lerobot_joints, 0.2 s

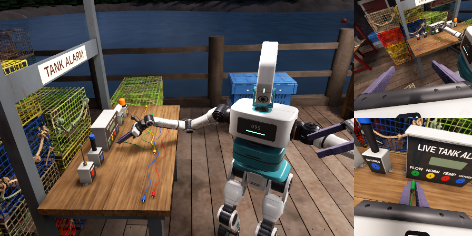R joints -17 52 50 88 -152 62 25, 360 -833 60, 46 -68 -58, -83 -56 0, 15. L joints 83 70 -24 90 -51 97 -29, 409 294 420, 35 -81 -47, -93 -34 -10, 128. Torso joints 295. Base. Camera 1314 331 912, -73 -52 -43, -57 82 -4
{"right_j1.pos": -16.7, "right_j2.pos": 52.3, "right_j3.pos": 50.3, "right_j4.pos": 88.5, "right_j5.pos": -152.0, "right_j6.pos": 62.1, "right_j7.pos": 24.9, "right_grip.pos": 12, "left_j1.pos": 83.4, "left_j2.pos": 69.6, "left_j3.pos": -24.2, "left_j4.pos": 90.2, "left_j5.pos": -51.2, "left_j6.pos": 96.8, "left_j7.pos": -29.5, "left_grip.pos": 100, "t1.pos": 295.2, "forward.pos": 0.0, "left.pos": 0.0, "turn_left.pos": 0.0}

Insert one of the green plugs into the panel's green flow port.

{"right_j1.pos": -12.9, "right_j2.pos": 55.2, "right_j3.pos": 46.0, "right_j4.pos": 81.6, "right_j5.pos": -152.9, "right_j6.pos": 59.3, "right_j7.pos": 26.3, "right_grip.pos": 0, "left_j1.pos": 83.4, "left_j2.pos": 69.6, "left_j3.pos": -24.2, "left_j4.pos": 90.2, "left_j5.pos": -51.1, "left_j6.pos": 96.8, "left_j7.pos": -29.5, "left_grip.pos": 100, "t1.pos": 295.2, "forward.pos": 0.0, "left.pos": 0.0, "turn_left.pos": 0.0}
